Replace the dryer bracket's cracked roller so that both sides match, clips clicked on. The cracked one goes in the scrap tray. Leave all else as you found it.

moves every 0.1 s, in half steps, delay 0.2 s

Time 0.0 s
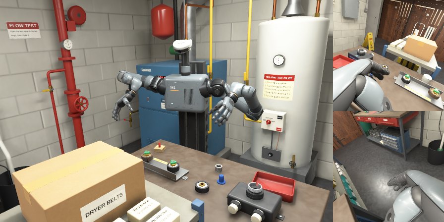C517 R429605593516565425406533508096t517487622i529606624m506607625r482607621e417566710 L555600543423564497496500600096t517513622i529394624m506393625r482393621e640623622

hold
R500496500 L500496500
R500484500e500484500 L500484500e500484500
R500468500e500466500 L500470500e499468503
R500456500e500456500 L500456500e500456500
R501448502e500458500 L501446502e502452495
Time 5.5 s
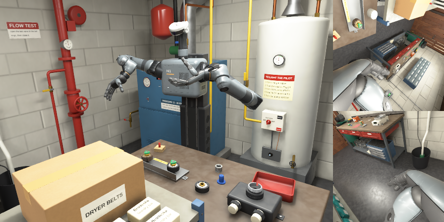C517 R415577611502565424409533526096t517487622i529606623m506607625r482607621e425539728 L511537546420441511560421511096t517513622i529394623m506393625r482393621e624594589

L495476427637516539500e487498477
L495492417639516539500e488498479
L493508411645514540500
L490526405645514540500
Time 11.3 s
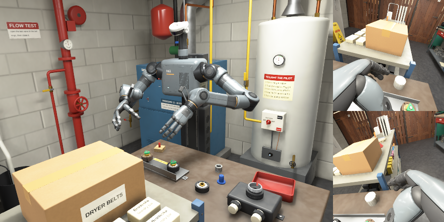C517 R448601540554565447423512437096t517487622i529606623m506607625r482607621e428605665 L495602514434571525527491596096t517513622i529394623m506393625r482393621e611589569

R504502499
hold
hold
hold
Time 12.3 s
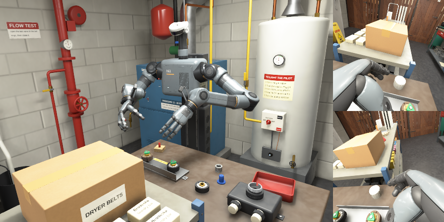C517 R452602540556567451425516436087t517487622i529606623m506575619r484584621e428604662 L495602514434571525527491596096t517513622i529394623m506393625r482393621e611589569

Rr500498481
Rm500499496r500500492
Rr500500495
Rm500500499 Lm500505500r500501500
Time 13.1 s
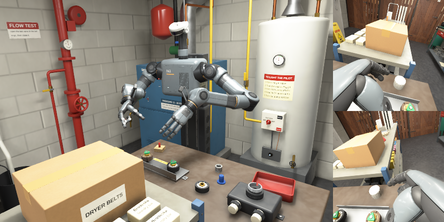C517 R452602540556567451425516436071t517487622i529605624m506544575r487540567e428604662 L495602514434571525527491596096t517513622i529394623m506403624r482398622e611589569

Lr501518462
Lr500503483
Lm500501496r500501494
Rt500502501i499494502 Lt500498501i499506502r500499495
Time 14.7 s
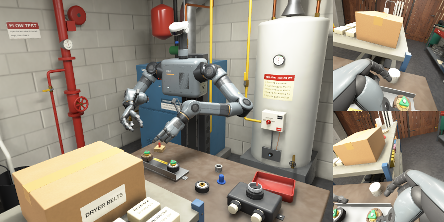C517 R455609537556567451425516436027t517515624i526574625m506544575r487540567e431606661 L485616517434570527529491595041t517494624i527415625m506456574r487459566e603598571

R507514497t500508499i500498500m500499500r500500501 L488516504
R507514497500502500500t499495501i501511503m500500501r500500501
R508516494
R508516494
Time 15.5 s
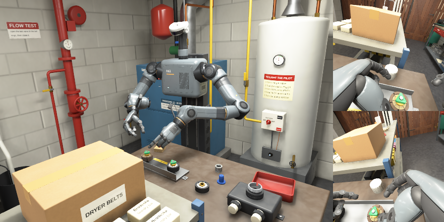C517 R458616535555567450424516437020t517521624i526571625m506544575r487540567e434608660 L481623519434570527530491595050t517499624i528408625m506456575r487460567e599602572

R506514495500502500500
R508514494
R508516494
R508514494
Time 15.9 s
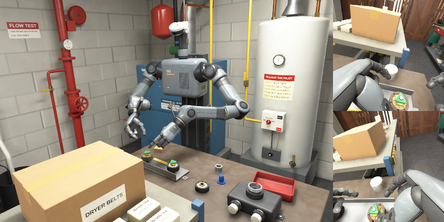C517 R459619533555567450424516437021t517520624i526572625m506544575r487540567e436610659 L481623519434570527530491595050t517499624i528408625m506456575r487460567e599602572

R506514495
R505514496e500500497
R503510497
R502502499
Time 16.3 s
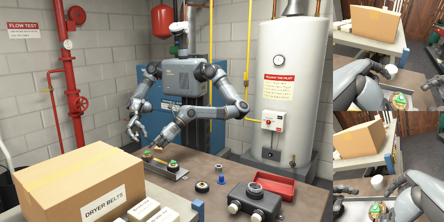C517 R461622532555567450424516437021t517520624i526572625m506544575r487540567e438610658 L481623519434570527530491595050t517499624i528408625m506456575r487460567e599602572

hold
hold
hold
R504506489 L499510498t500499499i500504500
R510514477 L495522497t500497500i500506500
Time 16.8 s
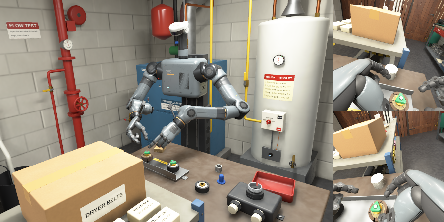C517 R462624532555567450424516438021t517520624i526572625m506544575r487540567e438610658 L481623519434570527530491595050t517499624i528408625m506456575r487460567e599602572

R513520469 L493528495500502500500t500481500i498520499m500500498r500500498
R514522466502498499500 L493526495t500496500i500504500m500500499r500501500
R515522465 L493526495t500502499i501495500m500500501r500500501
R513522469500498500500 L495526497t500508500m500500501r500500501
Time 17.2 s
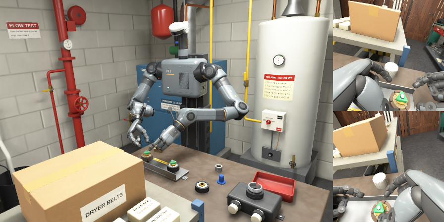C517 R464627527555567450424516437021t517520624i526572625m506544575r487540567e440610655 L480627518435571528531491595034t517489624i526421625m506456574r487460566e598603572

R511520478 L495524497
R506520488 L495522497
R503518495 L497514497
R500518500
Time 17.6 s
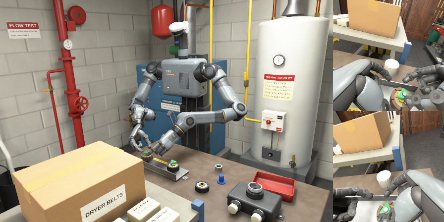C517 R466631521556567451425517436021t517520624i526572625m506544575r487540567e443610649 L478633517435570528531491595045t517496624i527412625m506456575r487460567e596604573

hold
R500504500
hold
hold
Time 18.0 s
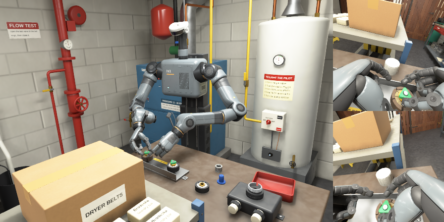C517 R467634520556567451425517436021t517520624i526572625m506544575r487540567e444610649 L478634517435570528531491595045t517496624i527412625m506456575r487460567e596605573

hold
R500502500
R500506500
R500510500
R500510500
R501510502
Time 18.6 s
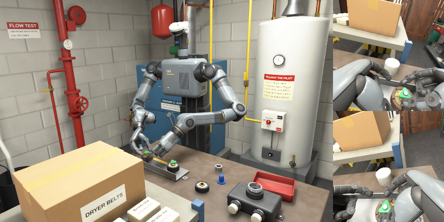C517 R467635520556567451425517436021t517520624i526572625m506544575r487540567e444611649 L478634517435570528531491595045t517496624i527412625m506456575r487460567e596605573

R500510503
R498510501e496498501
R500498500
hold
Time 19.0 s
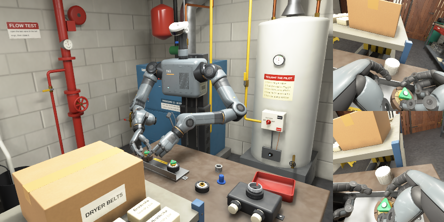C517 R467637520556567451425517436021t517520624i526572625m506544575r487540567e445611649 L478634517435570528531492595045t517496624i527412625m506456575r487460567e596605573

hold
hold
hold
R500500500
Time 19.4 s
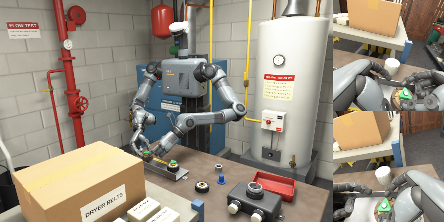C517 R467637520556567451425517436021t517520624i526572625m506544575r487540567e444611649 L478634517435570528531491595045t517496624i527412625m506456575r487460567e596605573

R500500500 L497502503
R497496503 L489512506
R497494505498498501500t500505500i499496500 L481522508
Rt500506500i499495500 L476526512
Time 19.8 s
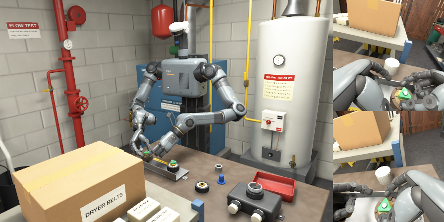C517 R467637520556567451425517436021t517520624i526572625m506544575r487540567e444611649 L478634517435571528531492595045t517496624i527412625m506456575r487460567e595605573

Rt500506500i499495500 L474526513t500499499i500505500
R498500501t500500499i499494500 L476524512t500498499i499506500
Rt500499500i499494500 L481520508t500497500i500506500
Ri499494500 L490512503t500495500i500505500
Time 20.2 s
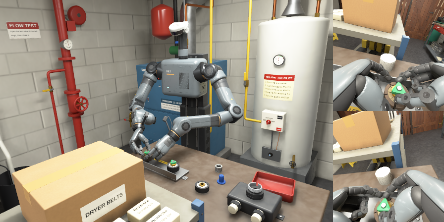C517 R466636521556567451425516435015t517524624i525567625m506544575r487540567e444611650 L473639519435570528531491595044t517495624i527413625m506456575r487460567e591608575

Rt500501500i500498499 Li500505500
Rt501511498i499491497m500500499r500500498 Li500505500
Rt502522494i499481492m500500497r500500497 Lt500497500i500500501
Rt503529490i498474487r500500497 L500498503t500496500i500499500
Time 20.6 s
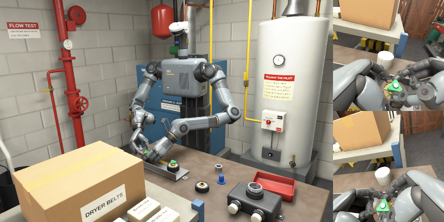C517 R466636521556567451425516436014t517523624i525563625m506544575r487540567e443610650 L471642520435571528531492595036t517490623i527420625m506456575r487460567e589610575

Ri498473487m500500497r500500497 Lt500494500i499508499r500500499
Rt503528490i498472486m500500497r500500497 Lt501483498i498521496m500500497r500500497
Rm500500497r500500497 Lt502472495i497531492
Rm500500497r500500497 Lt502471494i497532491m500500497r500500497
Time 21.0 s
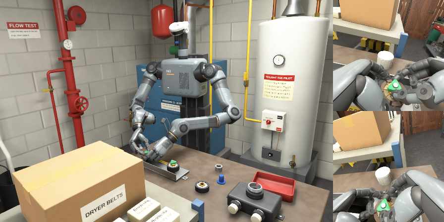C517 R466636521556567451425516436009t517527623i525561624m506544571r487540563e443610650 L471642520435570528531491595033t517488623i527420625m506456575r487460566e589610576

Rm500500497r500500497 Lt503469493i497533490m500500497r500500497
R500500500 Lm500500497r500500497
R500498500m500500497r500501498 L500494500m500500497r500500497
R500496500 L500490500m500500497r500500497
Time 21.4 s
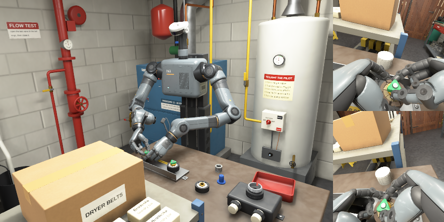C517 R466636521556567452425516436009t516527623i525561624m506544567r487540559e443610650 L471642520435570528531491595031t515486623i526422625m506456570r487460562e588610576

R500494500 L502486499
R500492500m500501498r500501499 L503482500t506470494m500500497r500499498
R498490501 L501480502
R500494503 L501486502t508470493m500500497r500499498
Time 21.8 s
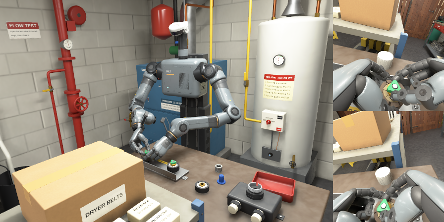C517 R466636521556567452425517436009t516527623i525561624m506544565r487541558e443610650 L471641520435571528531491595031t513486623i526422625m506456567r487460559e589610575

R498494501 L501488502
R498494501
Lm500499499r500498499
Rt507528490i498474487r500501499
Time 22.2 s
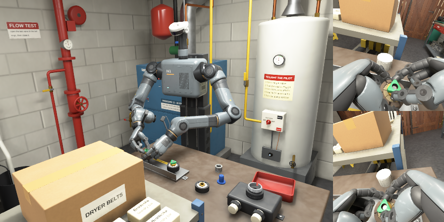C517 R466633521556567451425516435009t514527623i525560624m506545563r487542557e443610650 L471639520435571528531491595031t514486623i526421625m506456564r487459557e589609575

hold
hold
R500494500
R501484502 Lt508470493
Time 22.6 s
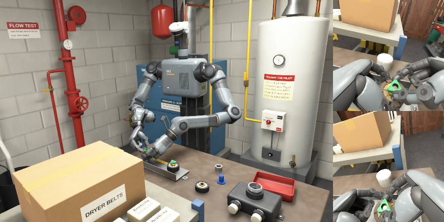C517 R466633521556567451425516435009t514527623i525560624m506545563r486543556e443610649 L471639520435571528531491595031t515486623i526421625m506455563r486457556e589609575

R501474502t507525491i498476489 L501492502
R500466500t507518495i498483493m500500499 L501486502
R500460500t507511497i499489496 L500476500
R501456502 L500468500
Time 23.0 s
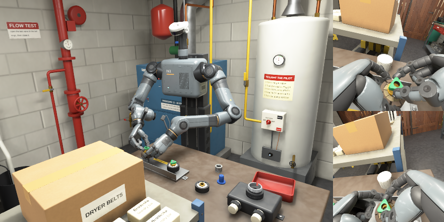C517 R466629521556567451425516436009t514527623i525561624m506545563r486543556e442609649 L471638520435570528531492595032t517487623i526422625m506455563r486457556e589609575

R501458502i499488496 L501466502
R500464500t503512497m500500501 L501466502
R500472500 L500472500
R500480500 L500480500
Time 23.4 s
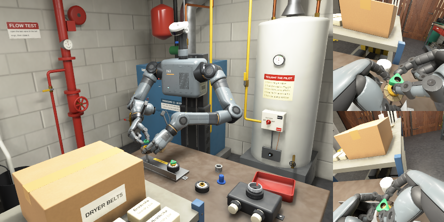C517 R466620521556567451425516436011t518526623i525562625m506545563r486543556e441608648 L471631520435570527531492595032t517487623i526422625m506455563r486457556e590608573

R500490500
hold
Rt501512497
hold
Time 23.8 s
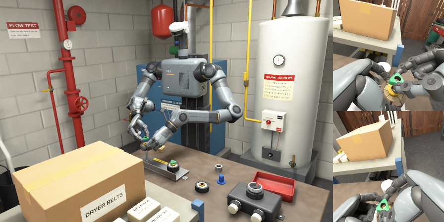C517 R466617521556567451425516436011t518526623i525562625m506545563r486543556e440607647 L471628520435571528531491595032t517487623i526422625m506455563r486457556e590607572

R498500501 Lt504471494i497531491
R485498510t502510498i499490496 Lt504474495i497528493
R467498519t502509498i499491497 L504496499t504476496i497526494
R445506531t502508499 L517488492500496500500t505478496i498525494
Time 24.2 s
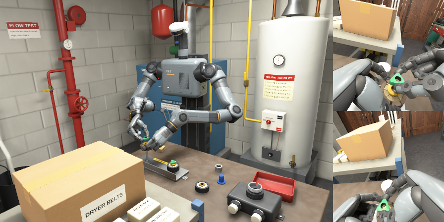C517 R466617521556567451425516436011t517526623i525562625m506545563r486543556e440607647 L471628520435571528531491595032t517487623i526422625m506455563r486457556e590607572

R432518540497500497500i499492498 L536480481500492500500t505479497i498524495
R436542539495500494500i500493498 L562472468500486500500t504479497i498523495e545482502
R451560529492500491500t501508498 L583468459500484500500t503480497i498522495
R468556518494500492500 L595474452500482500500
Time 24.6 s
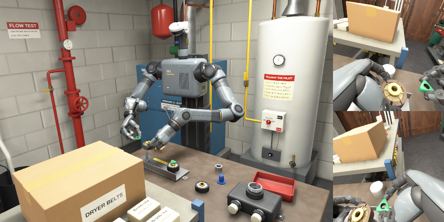C517 R453620528557565450425516436011t517525623i525562625m506545563r486543556e436608654 L476625517434570525527492596033t518488624i526422625m506455563r486457556e592606572

R480542511495500494500e499506524 L598486449500480500500i498521496
R491522505 L595496449500480500500
R497506503t502507499 L595498449500482500500t503480498i498520496
L596500451500482500500
